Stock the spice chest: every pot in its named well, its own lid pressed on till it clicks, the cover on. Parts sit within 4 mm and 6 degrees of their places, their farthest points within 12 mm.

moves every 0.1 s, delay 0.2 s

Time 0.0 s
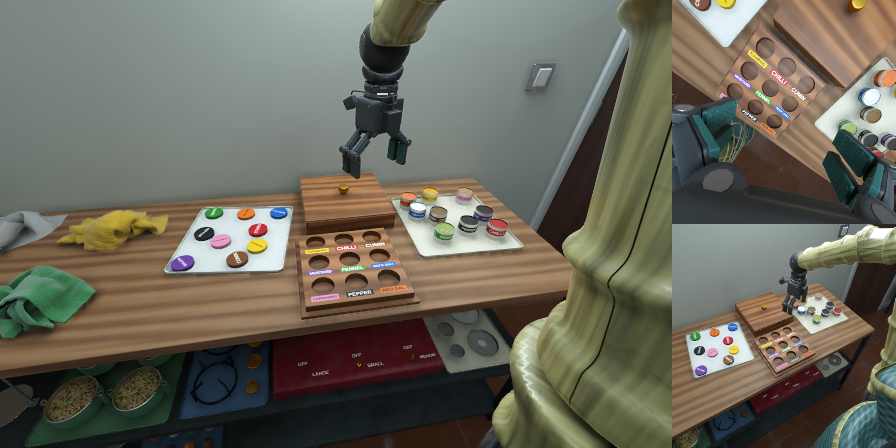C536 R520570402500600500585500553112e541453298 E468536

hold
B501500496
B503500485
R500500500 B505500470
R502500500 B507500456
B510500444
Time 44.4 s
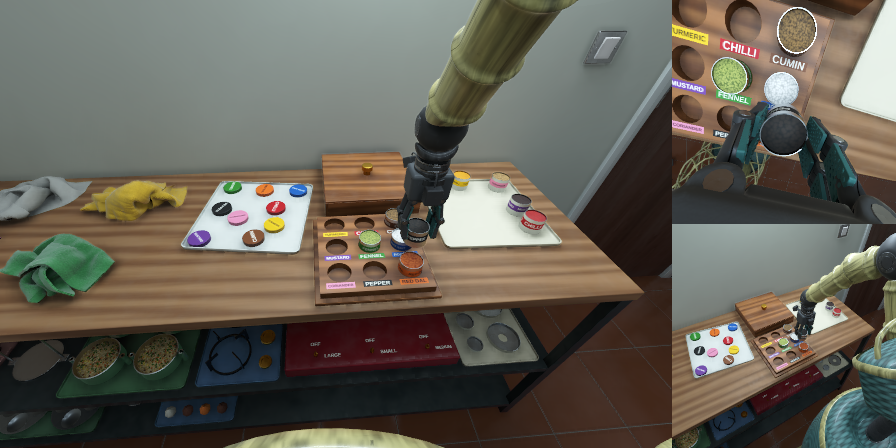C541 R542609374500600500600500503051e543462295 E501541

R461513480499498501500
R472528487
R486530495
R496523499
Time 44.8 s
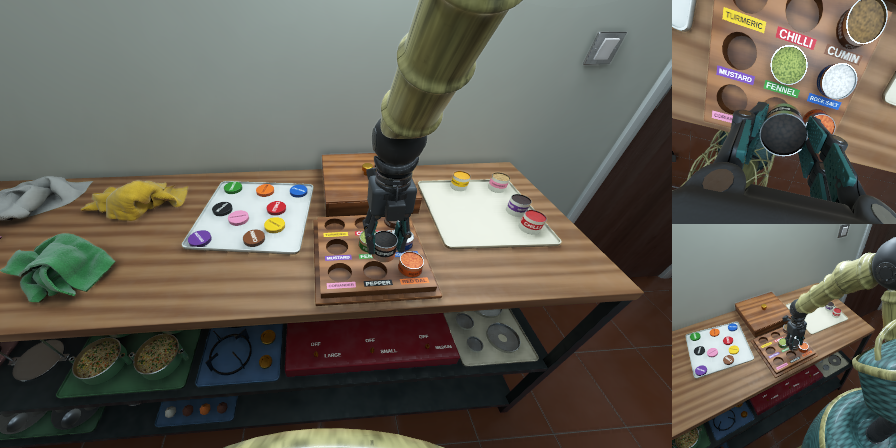C541 R524612365501600500600499507051e531461288 E501541

R499511499
hold
hold
hold
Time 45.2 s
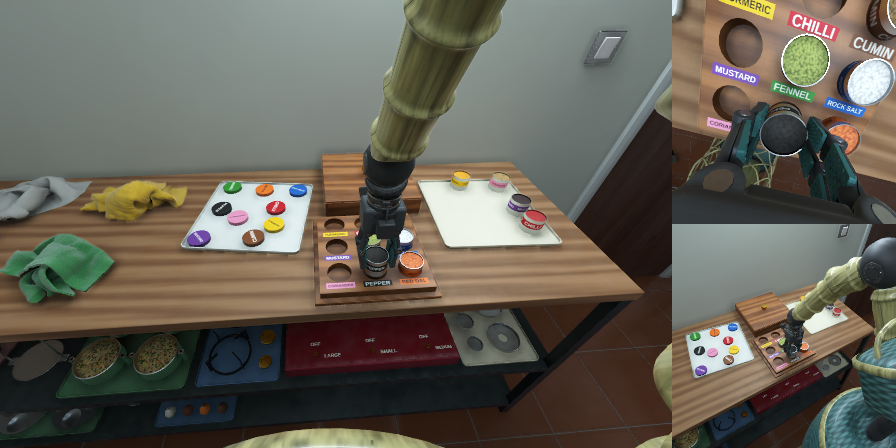C541 R521621363500600500600500507051e529464294 E501541

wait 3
R501500501
hold
R500499500
hold
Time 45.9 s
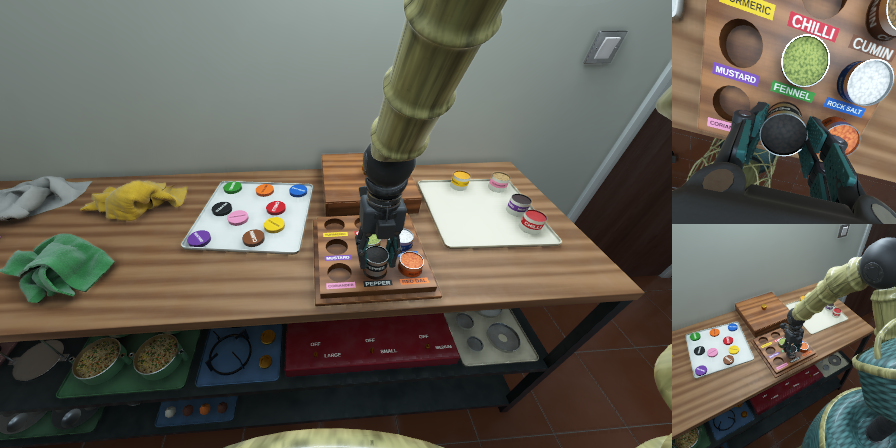C541 R522620364500600500600500507051e529464294 E501541

hold
R500501500
R500503499
R500504499
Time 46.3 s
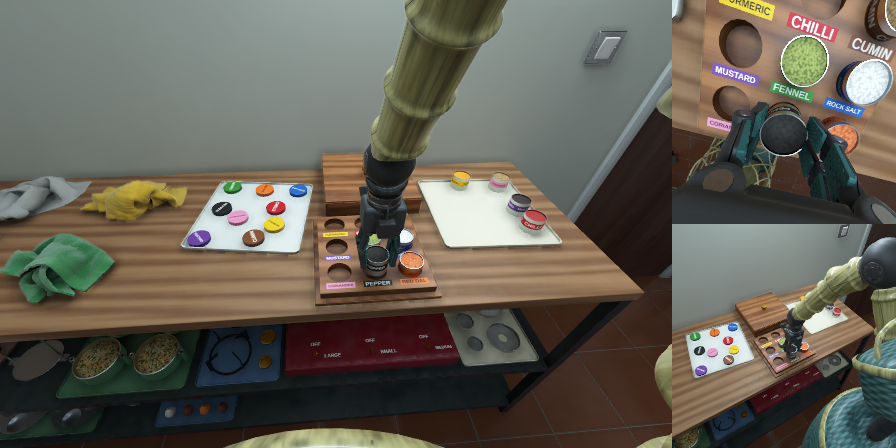C541 R522620364500600500600500507051e529464294 E501541

R499504499
R500505500
R500505500
R500505500
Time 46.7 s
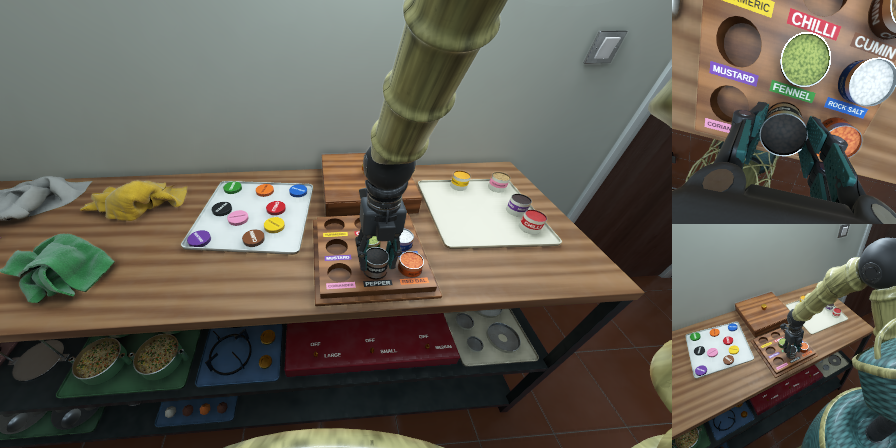C541 R521622363500600500600500507051e529465295 E501541

R500505499
R500506499
R500506500
R500505500
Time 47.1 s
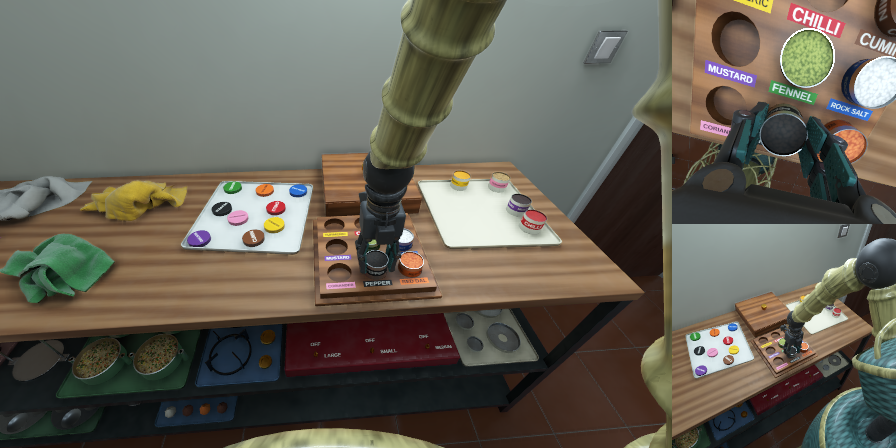C541 R522624363500600500600500507051e529466297 E501541

R499504500
R499504500
R500500500
hold
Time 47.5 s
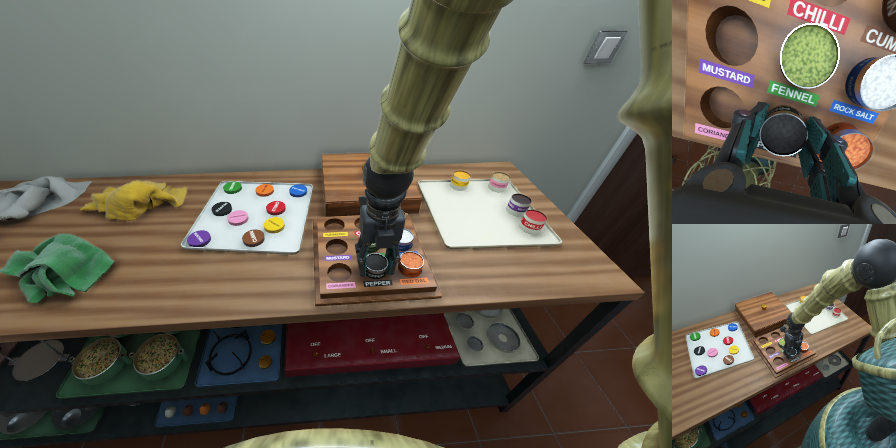C541 R521627363500600500600500507051e529467299 E501541

hold
hold
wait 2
R500500500500500500513
hold
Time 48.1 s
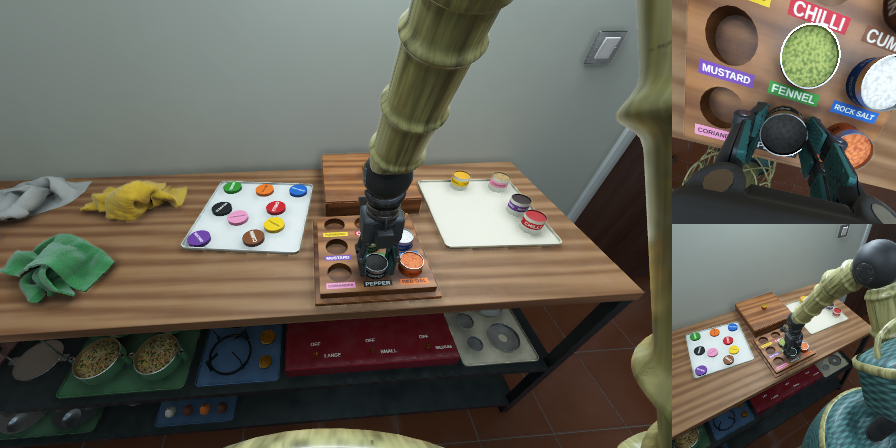C541 R522627363500600500600500507051e529467299 E501541

hold
hold
hold
R500493500
R500484500500500500503
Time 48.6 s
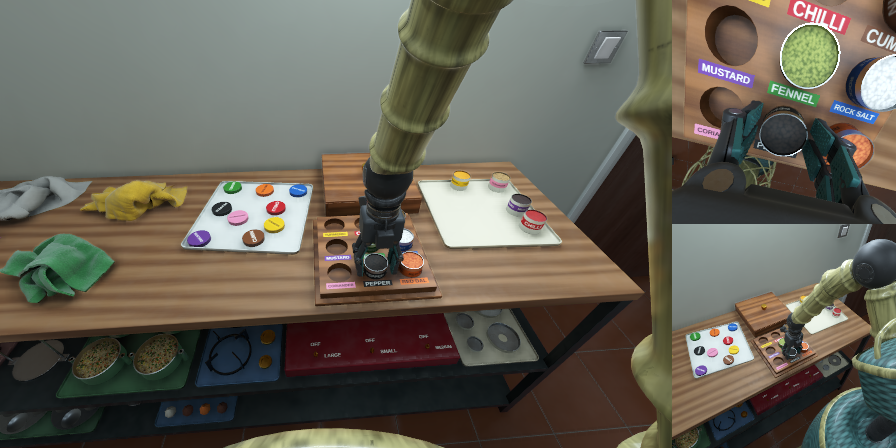C541 R522627363500600500600500507064e529467299 E501541

R503473504
R509464511
R518469522
R528483533500500500500
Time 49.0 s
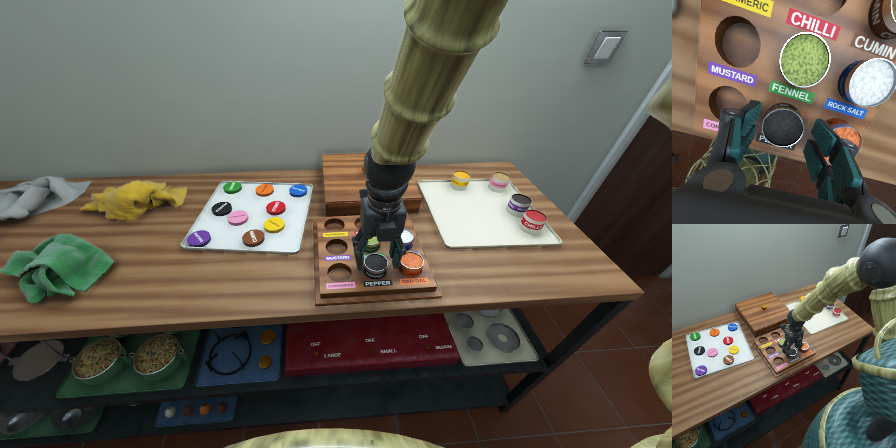C541 R522620364500600500600500507067e530464294 E501541

R533496540
R534502542
R534502541
R534502540
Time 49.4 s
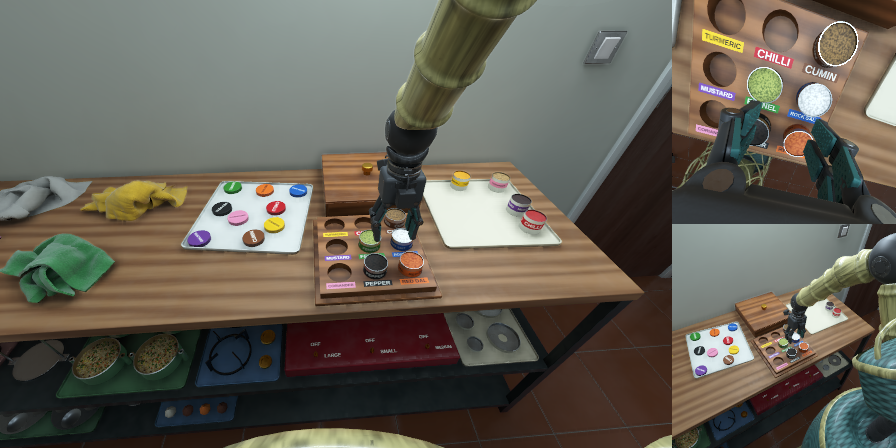C541 R533611377500600500600500507067e538464296 E501541

R534503540
R534503541
R534503541
R534503541
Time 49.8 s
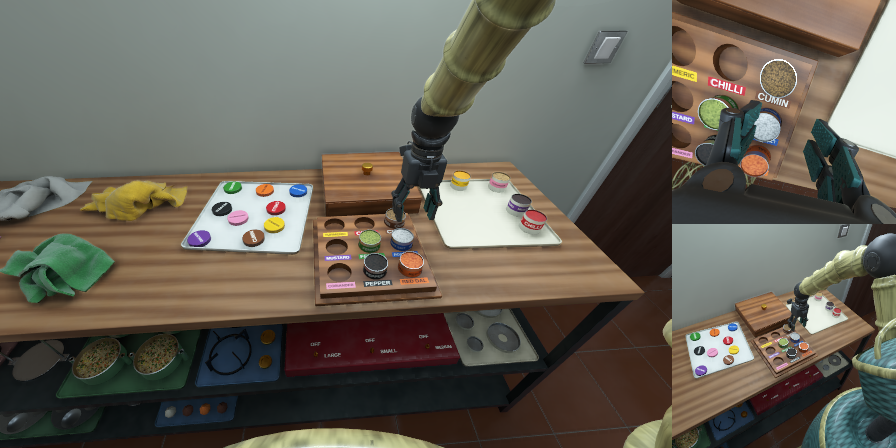C541 R548612395500600499600500507067e548470309 E501541

R534503541
R534503541
R533502540
R534502540
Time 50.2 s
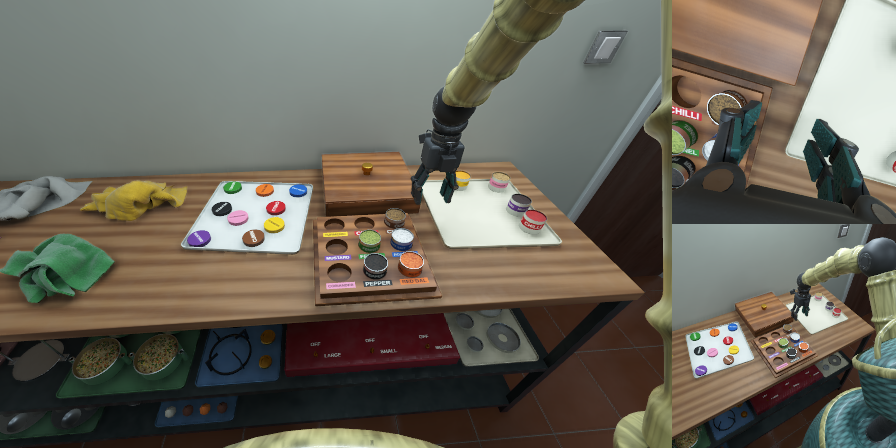C541 R564613413500600499600500507067e558479320 E501541

R533502541
R533503541
R533503541
R534503541
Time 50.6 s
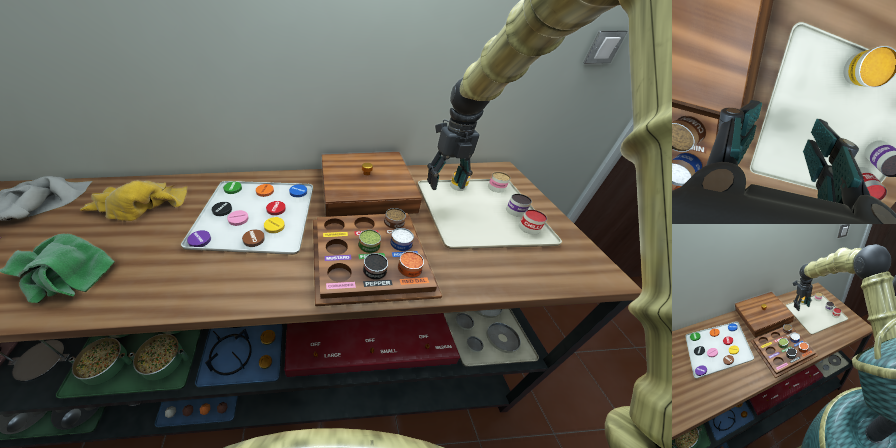C541 R579614431500600499600500507067e567491331 E501541

R533505539
R530507537
R523509529
R514510519
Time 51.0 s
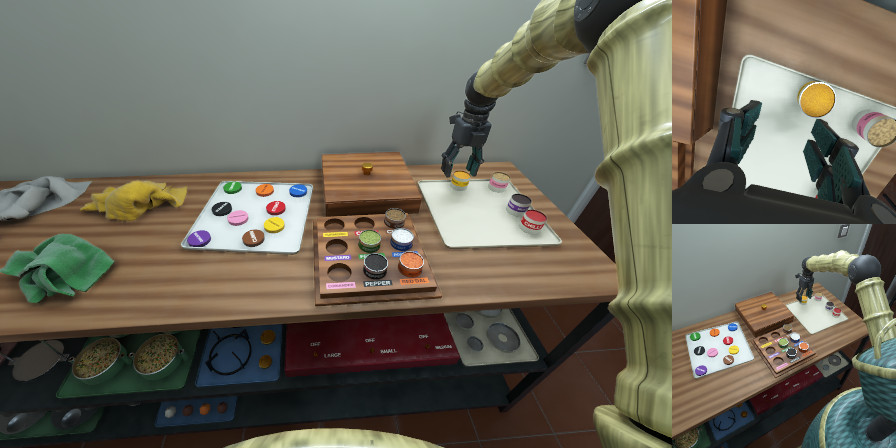C541 R594616449500600499600500507067e576507341 E501541

R506507509
R501502503
hold
hold
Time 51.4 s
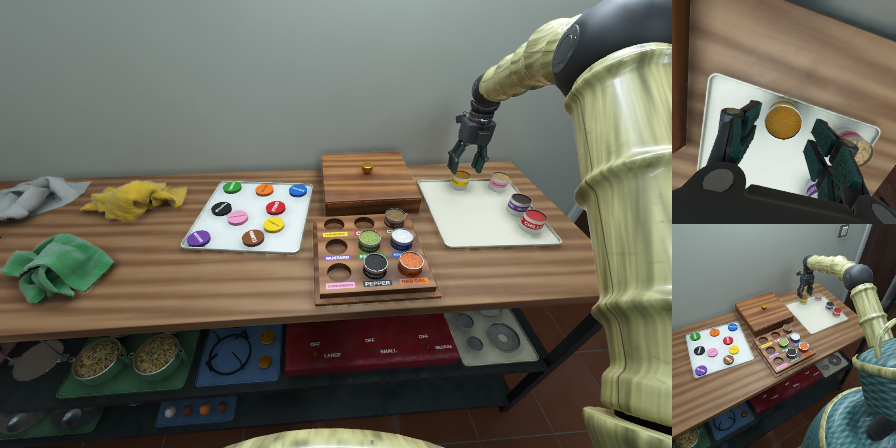C541 R601620458500600499600500507067e579519347 E501541

R499501500
R499507499
R499514498
R499517499
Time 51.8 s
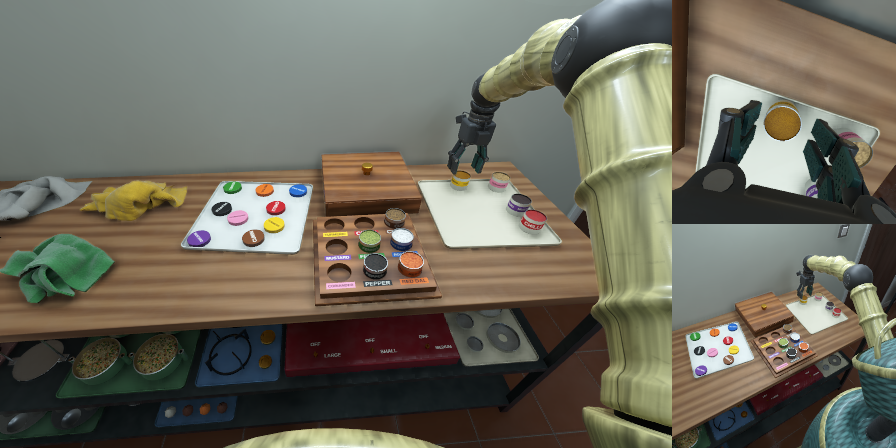C541 R601620458500600500600500507067e580519348 E501541

R499515500
R499509500
R500504499500500500477
R500502499
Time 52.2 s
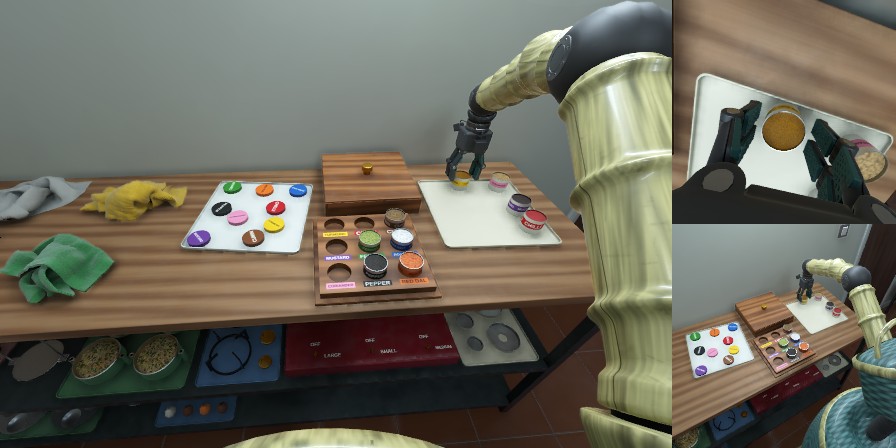C541 R601627458500600500600500507067e580522349 E501541

hold
R499501500
hold
hold
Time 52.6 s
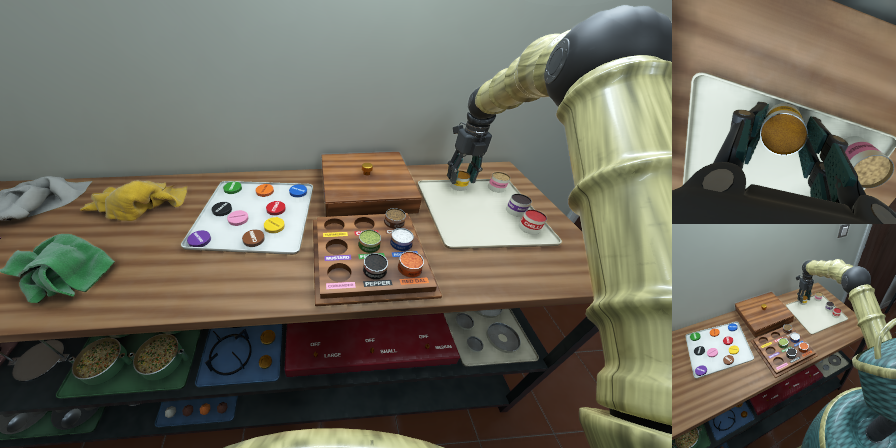C541 R601628458500600500600500507051e580522349 E501541

R500501500500500500490
hold
hold
R499492499
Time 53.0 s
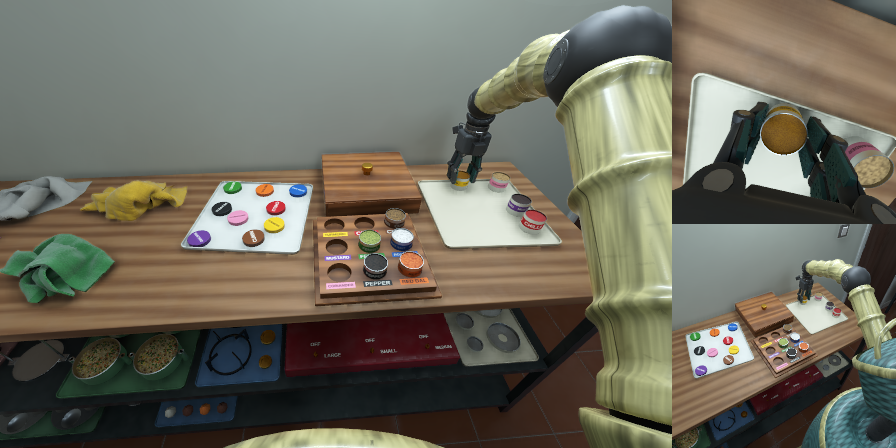C541 R601628458500600500600500507051e580522349 E501541

R497481498
R490467495
R482460490
R470465484
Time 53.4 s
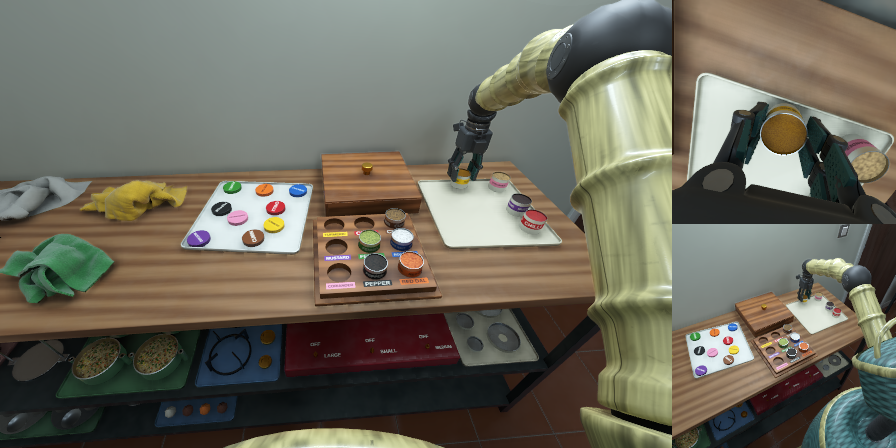C541 R600625457500600500600500507051e579520348 E501541

R461474480
R457485477
R455493476
R454497476e471476485
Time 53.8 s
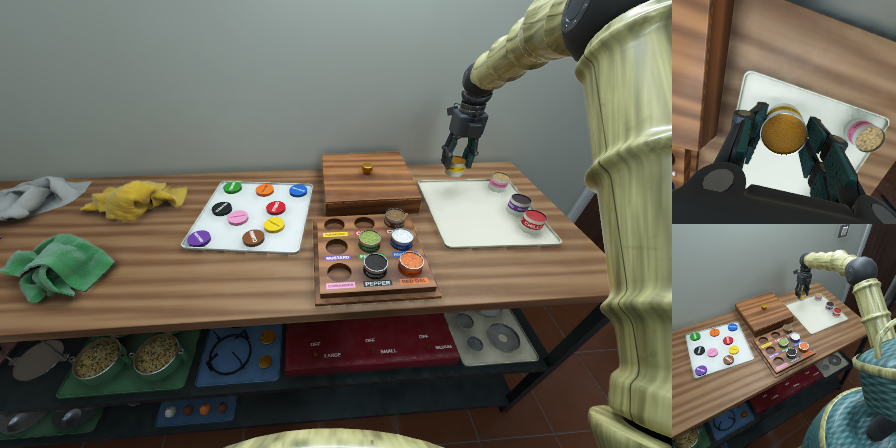C541 R589610451500600501600500507051e572505341 E501541

R454499475e470478485
R453500475
R453499475
R454499476
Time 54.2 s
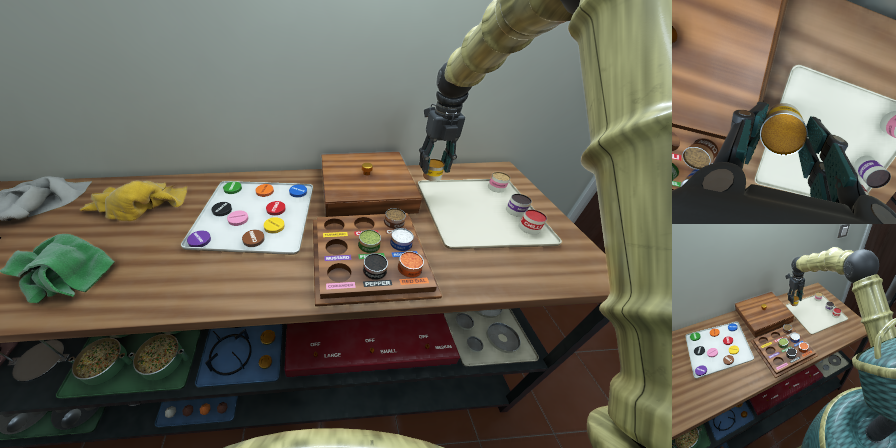C541 R569609440500600500600500507051e560494334 E501541

R454500475
R454500476
R454499476
R454499476
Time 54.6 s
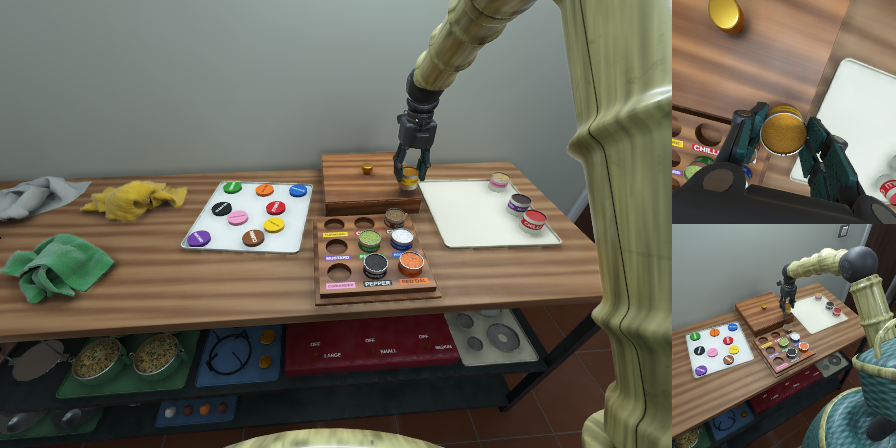C541 R548609430500600500600500507051e547487327 E501541

R455499475
R454500475
R454500476
R455504475e480494487
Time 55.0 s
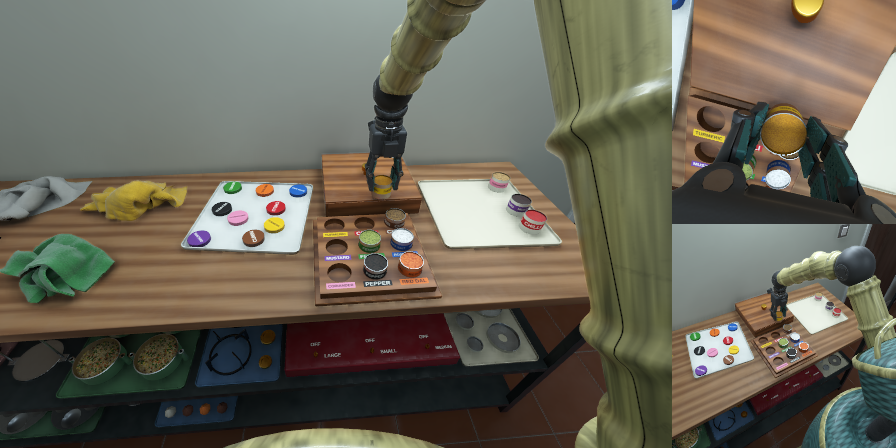C541 R528609419500600500600500507051e535481320 E501541

R455508476e490496491
R461515479e500500500
R468521484e498504504
R480522490e494507506
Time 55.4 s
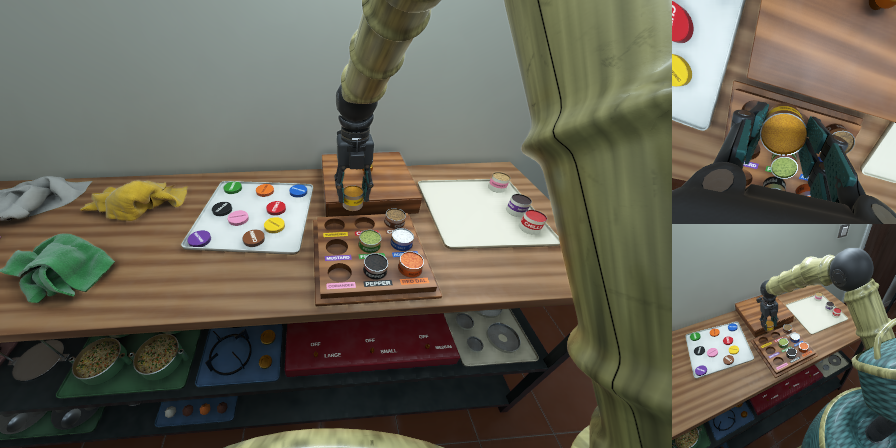C541 R508611408501600500600499507051e526479315 E501541

R491518495e495507506
R498509499e500503504
hold
hold
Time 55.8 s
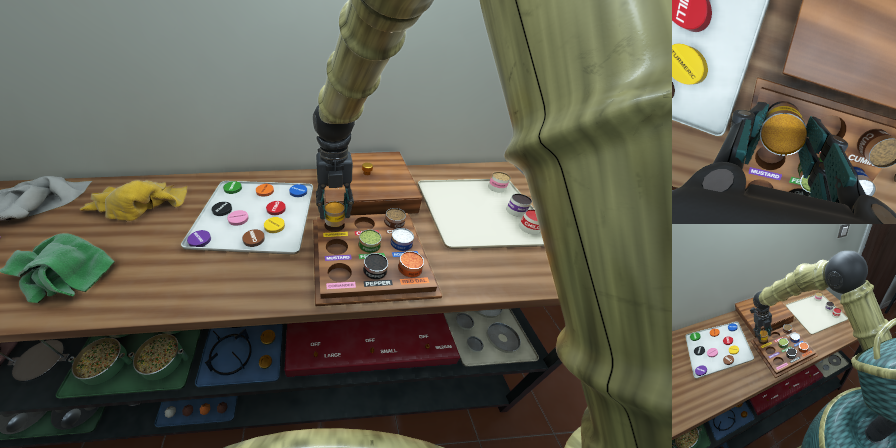C541 R498619403500600500600500507051e524481317 E501541

hold
hold
R500501499
R500503498
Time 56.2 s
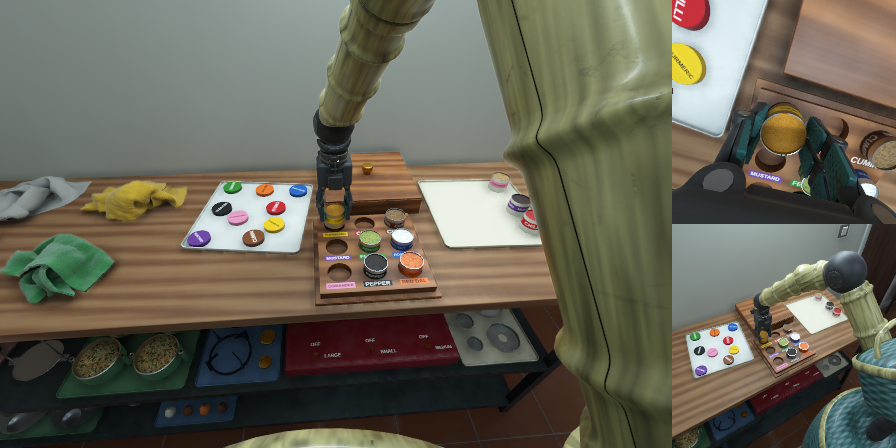C541 R498620403500600500600500507051e524482317 E501541

R499505499
R500505500
R500505500
R500505499
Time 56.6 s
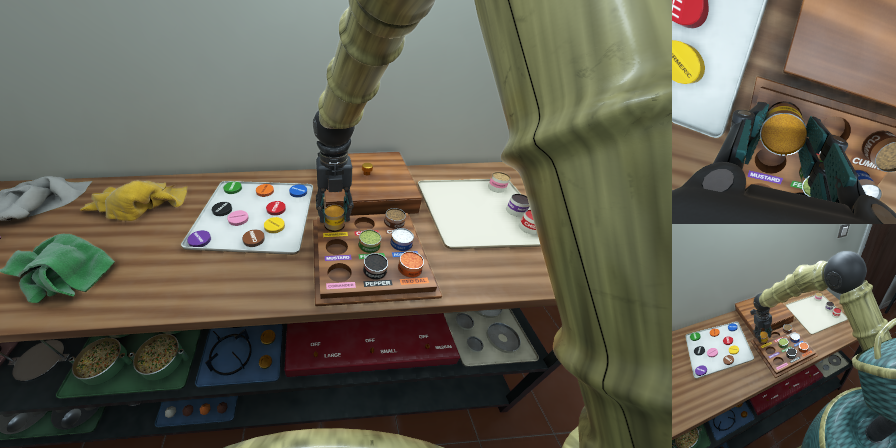C541 R498621403500600500600500507051e523482318 E501541

R500506499
R500506500
R500505500
R500504500
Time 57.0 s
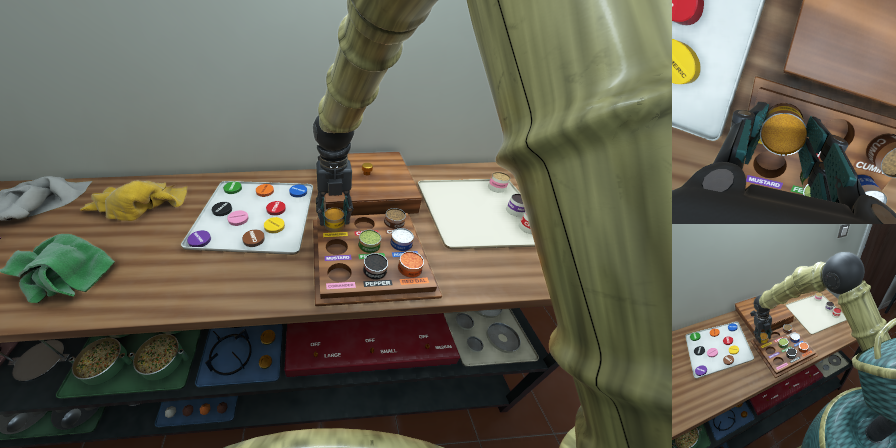C541 R498624403500600500600500507051e523483319 E501541

R500505500
R500505500e505502504
R500503500e506501503
R500500500e496500499
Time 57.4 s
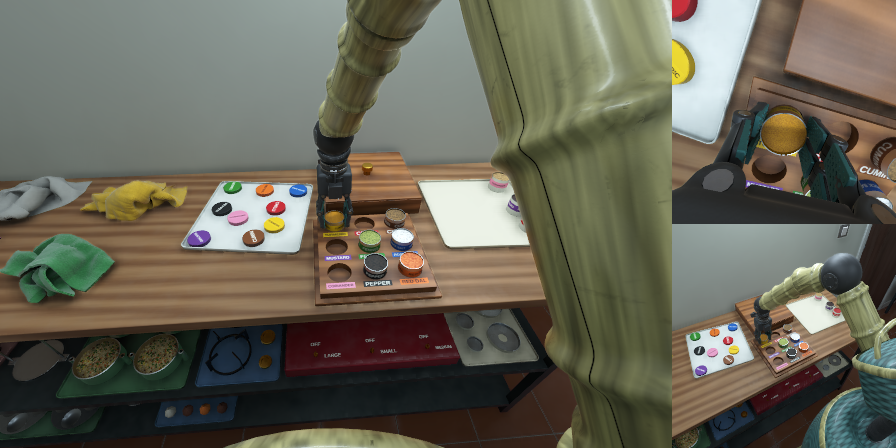C541 R498626403500600500600500507051e523484320 E501541

Re494500497
hold
hold
hold
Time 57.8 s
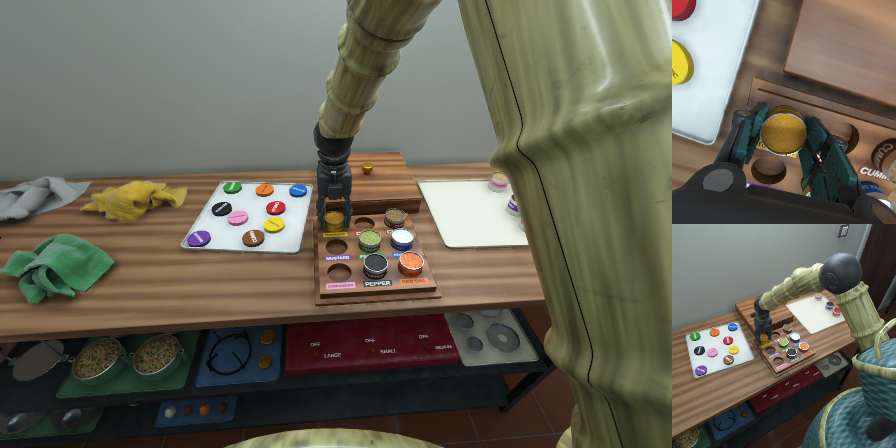C541 R498626403500600500600500507051e523485320 E501541

hold
R499500500500500500512
R500500500
hold
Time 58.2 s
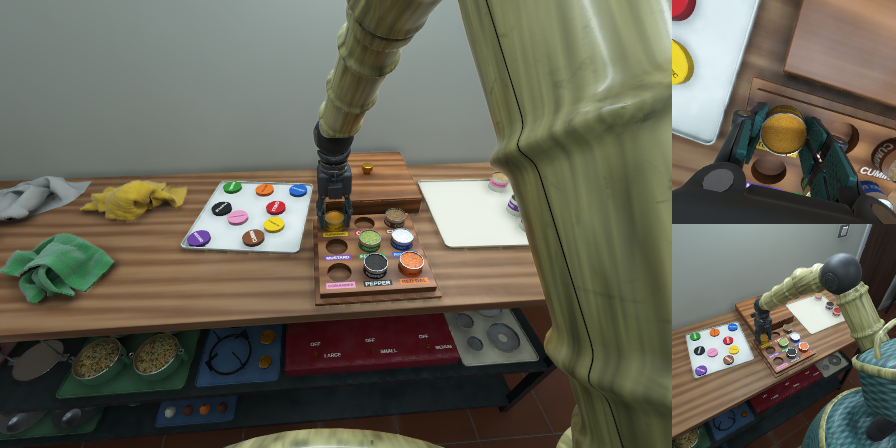C541 R498626403500600500600500507051e523484320 E501541

hold
R500496500
R500487500
R503476500500500500504
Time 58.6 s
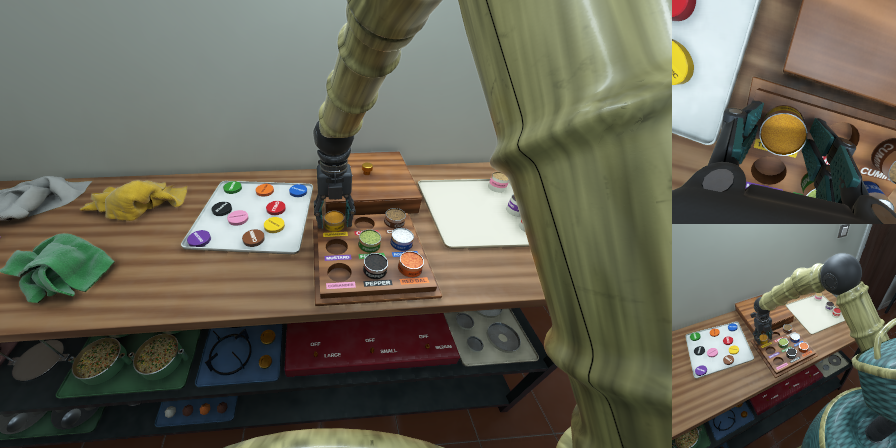C541 R498626403500600500600500507063e523484320 E501541

R512466499
R525466500
R540478501500500500500
R549492501
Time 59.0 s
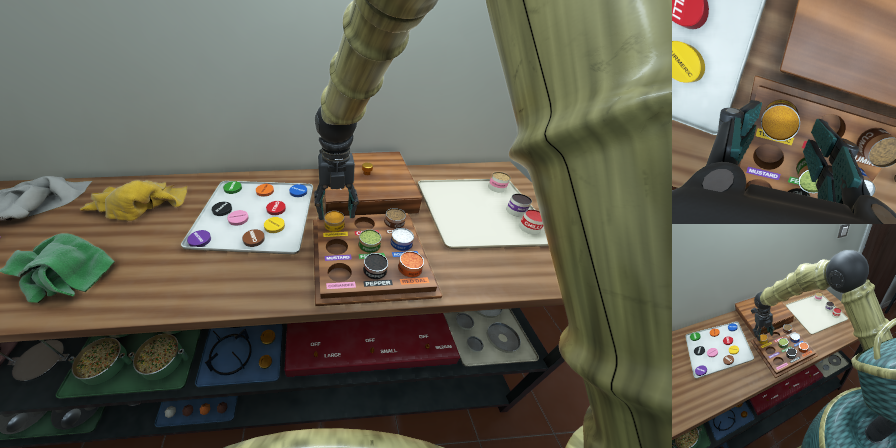C541 R500617403500600500600500507067e526480315 E501541

R552500501
R553502501
R553502501
R553502501
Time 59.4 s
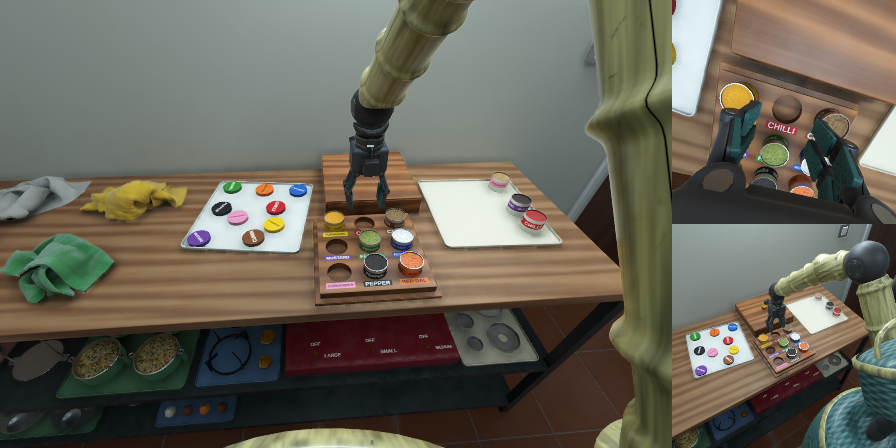C541 R520611403500600500600500507067e539475313 E501541

R553503501
R553502501
R552502501
R553502502
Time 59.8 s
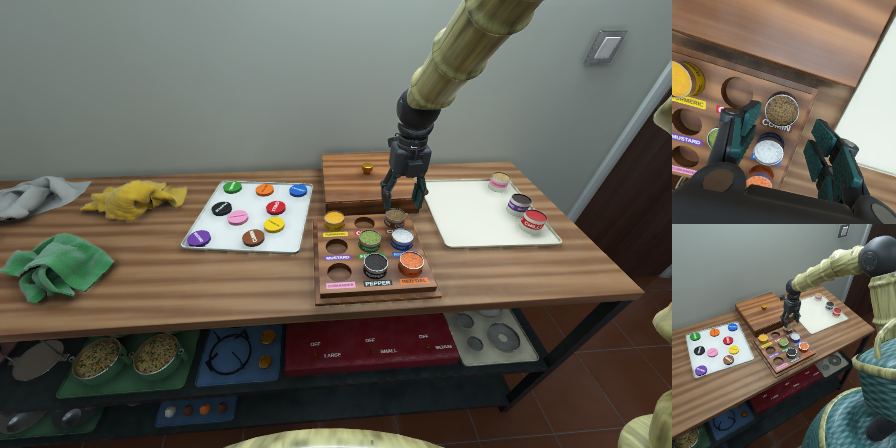C541 R544612404500600500600500507067e554474314 E501541

R553502502
R552502501
R552502501
R553502501
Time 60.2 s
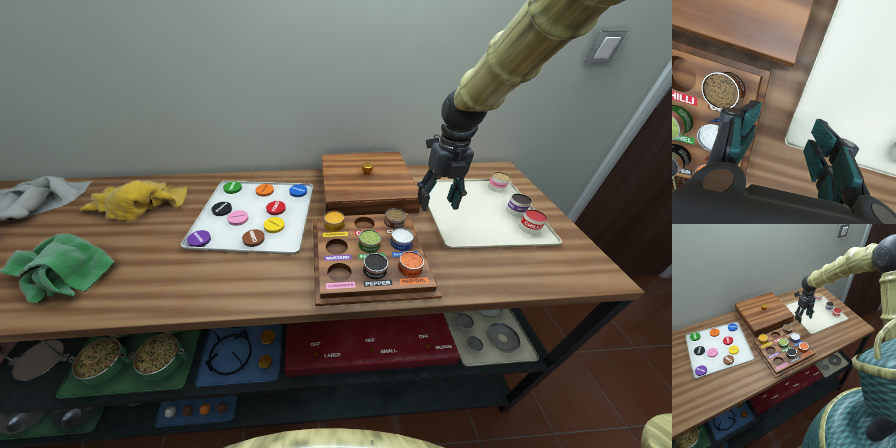C541 R568613404500600500600500507067e569475314 E501541

R553502501
R553502501
R553502501
R552502502
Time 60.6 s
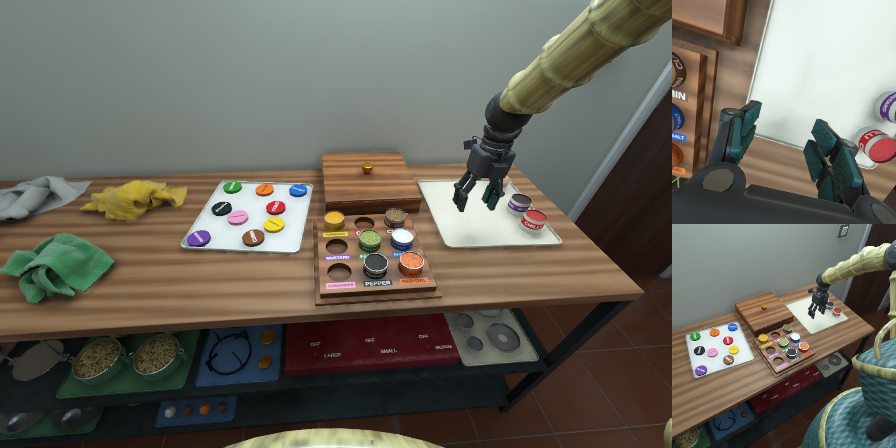C541 R591614405500600500600500507067e583478313 E501541

R552503501
R551504501
R548506501
R541508501
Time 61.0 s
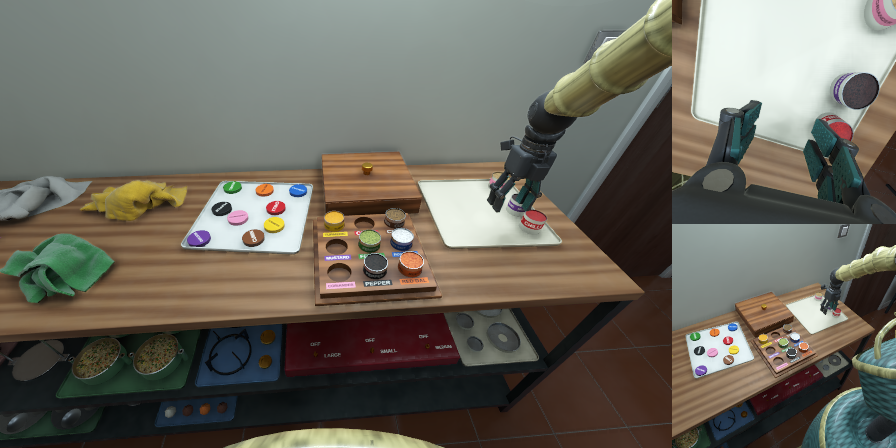C541 R615615405500600500600500507067e597482313 E501541

R528509501
R515508501
hold
R500500500
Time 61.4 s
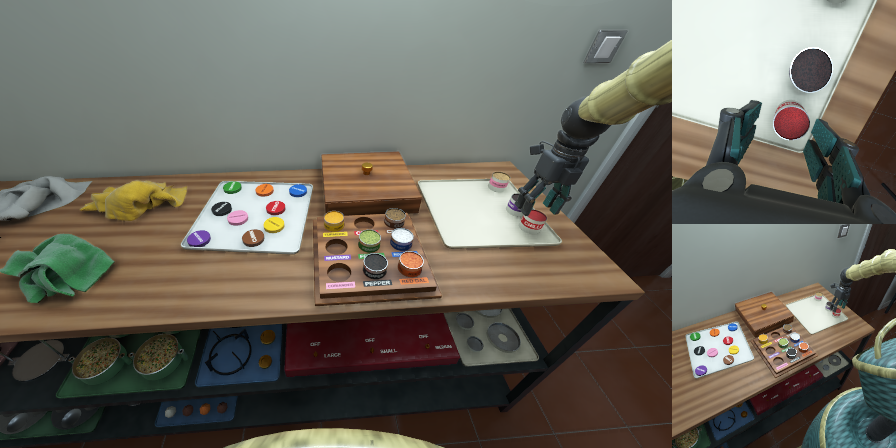C541 R633619406500600500600500507067e607488313 E501541

hold
hold
R500507500
R501513500
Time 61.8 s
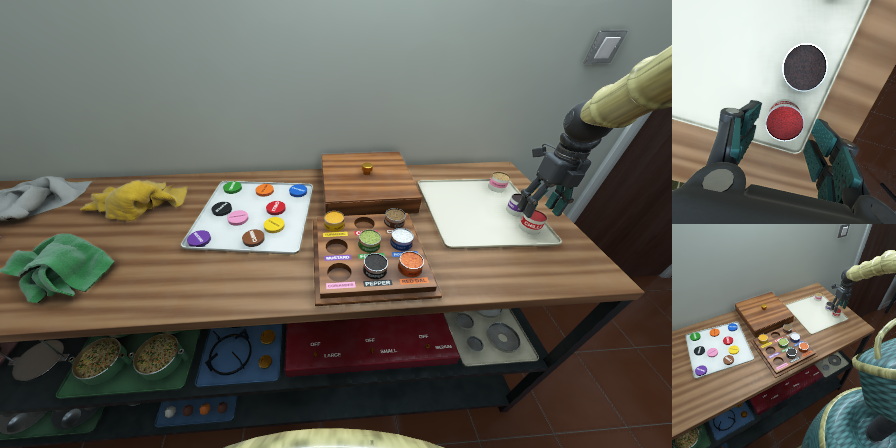C541 R634620406500600500600500507067e608489314 E501541

R500516500
R500514501
R499509500
R499504500500500500477
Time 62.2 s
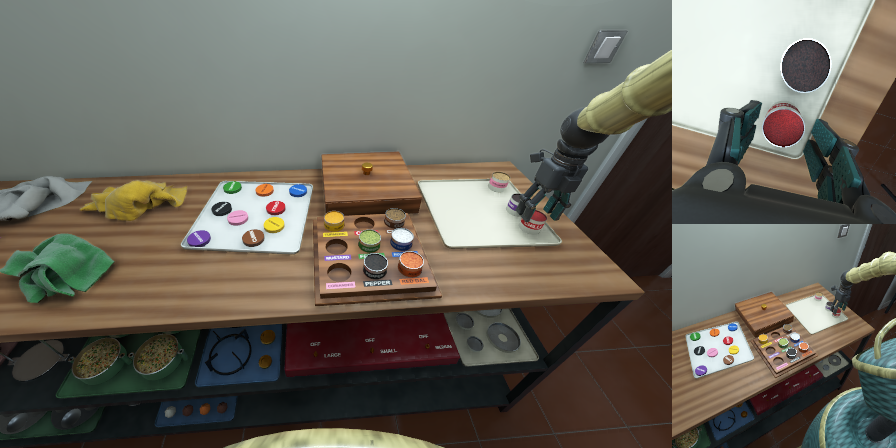C541 R635625406500600500600500507067e608491316 E501541

R499502499
hold
R500501500
hold
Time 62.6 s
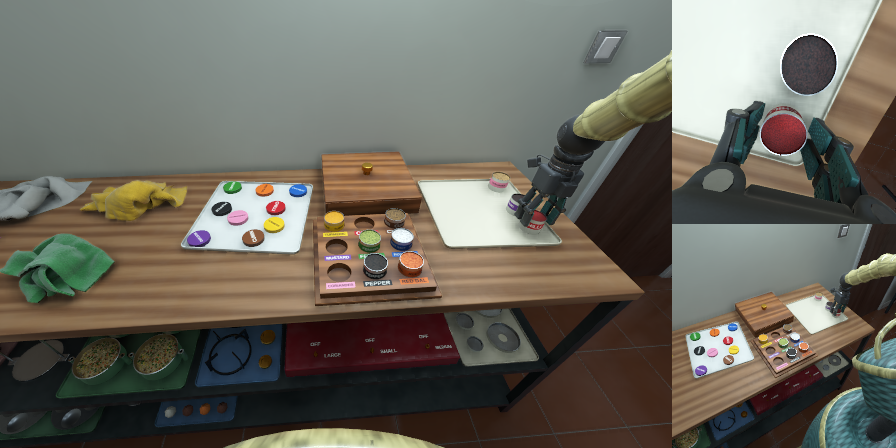C541 R635628406500600500600500507051e609493317 E501541

hold
R499501500500500500490
hold
hold
R493494499
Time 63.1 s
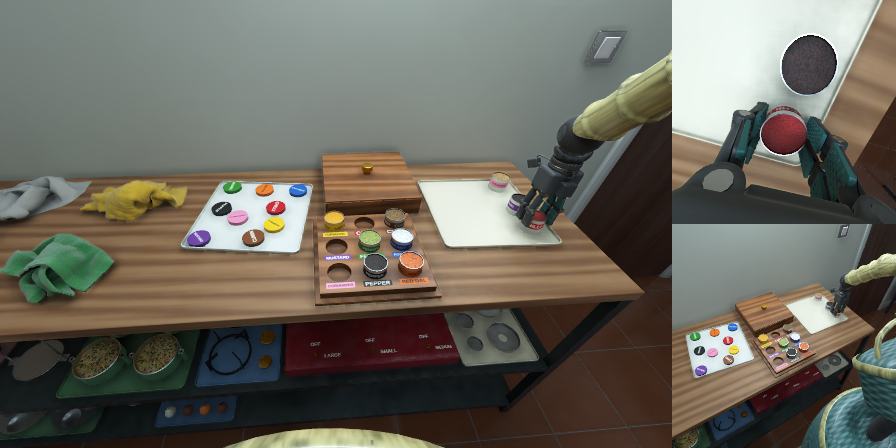C541 R635628406500600500600500507051e609493317 E501541

R484487499
R468482499
R455482499
R448486499
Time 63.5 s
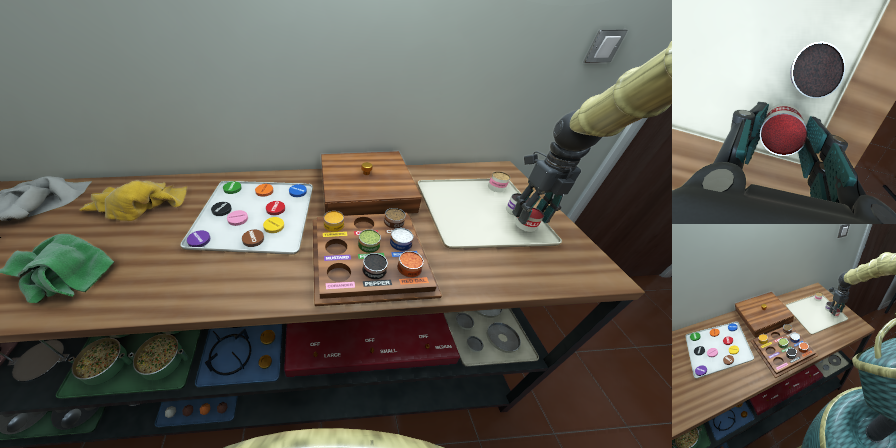C541 R630625406500600500600500507051e606491316 E501541

R447489499
R446490499
R446491499e473488498
R445490499
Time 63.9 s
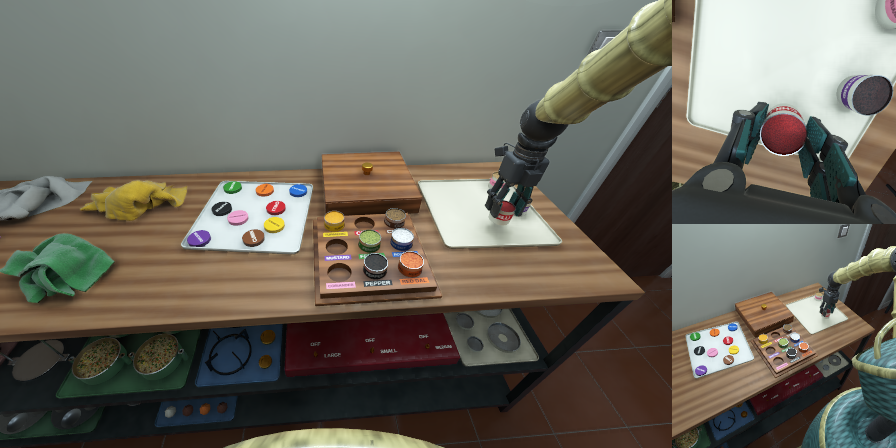C541 R607619406501600500600499507051e593483315 E501541

R446491499
R446491499
R446491499
R446491499
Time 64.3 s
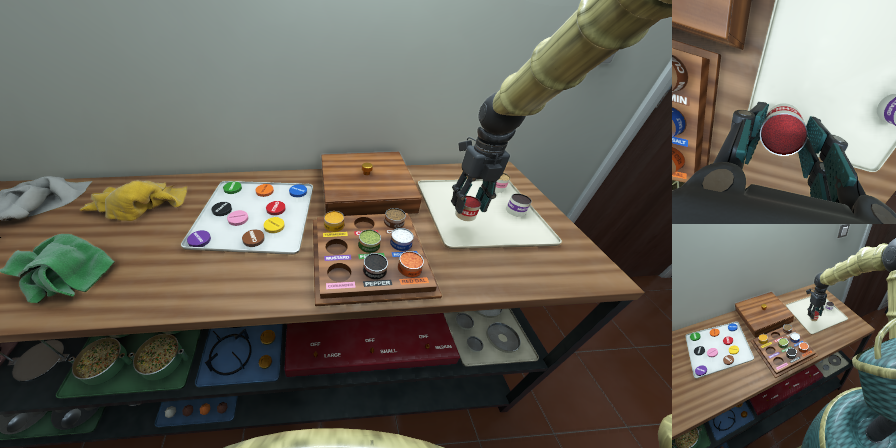C541 R583615405501600500600499507051e579478315 E501541

R445491499
R446491499
R447491499
R446491498
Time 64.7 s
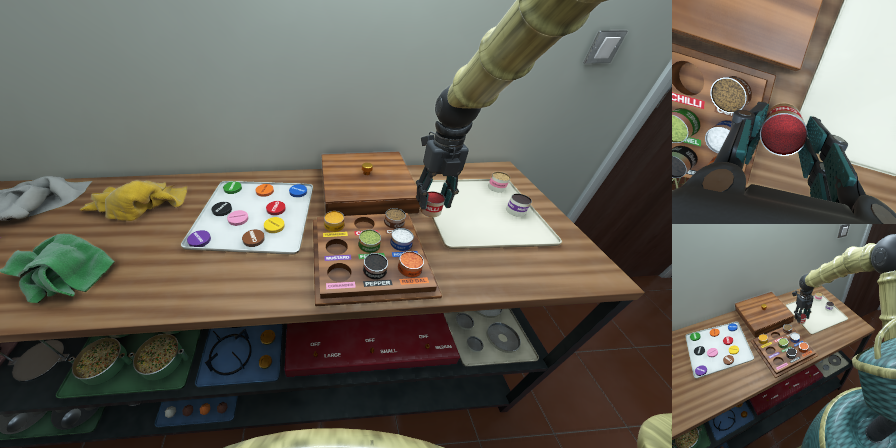C541 R559611405501600500600499507051e564475314 E501541

R446492499
R446494499
R448498499
R458514499
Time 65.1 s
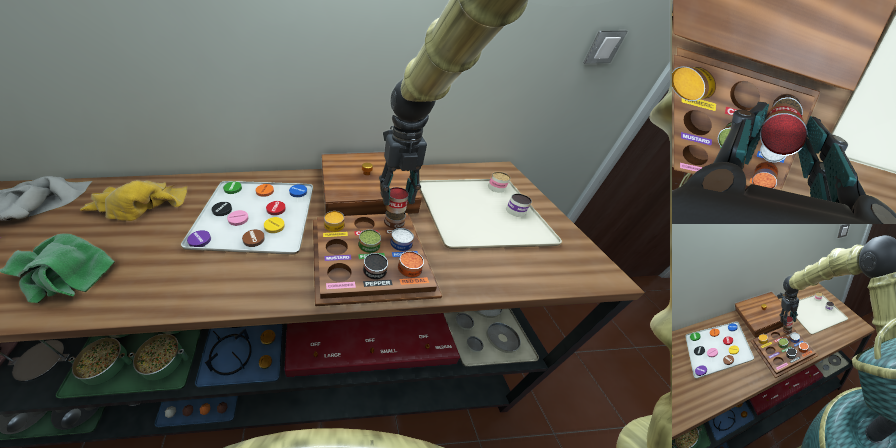C541 R535608405500600500600500507051e549473313 E501541

R471529500
R486531501
R496522501
R500510499
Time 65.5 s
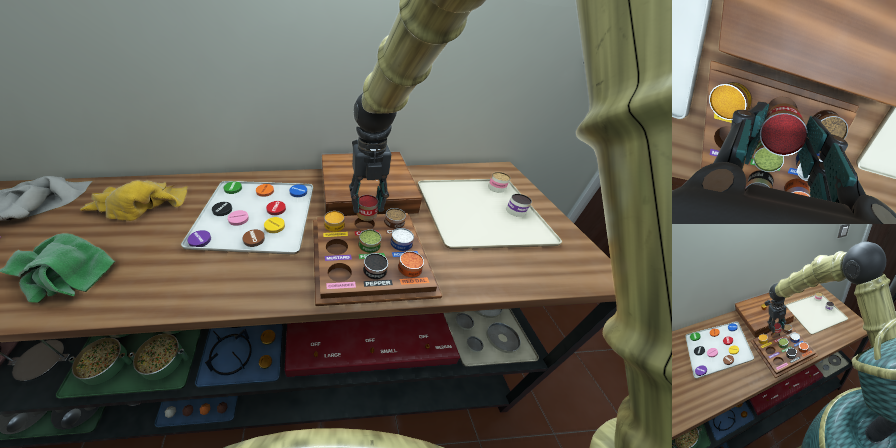C541 R519616404500600499600500507051e538477315 E501541

hold
hold
hold
hold
R500501500
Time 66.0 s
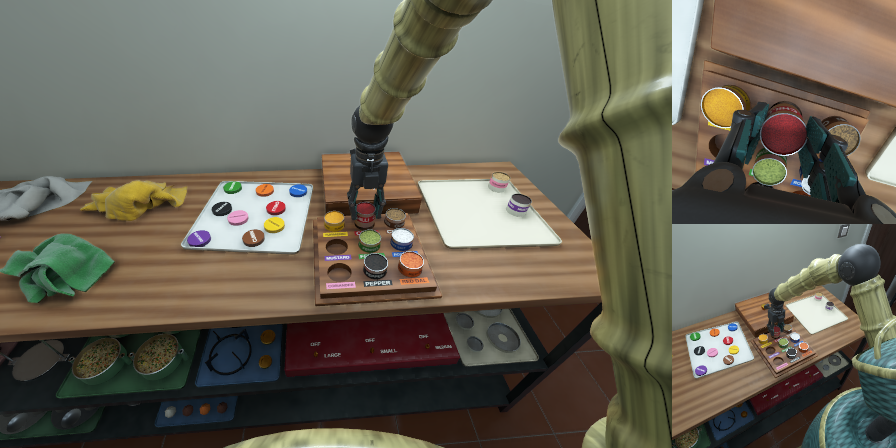C541 R518620404500600500600500507051e537479318 E501541

R500503500
R500504500
R500505500
R500505500
R500506500
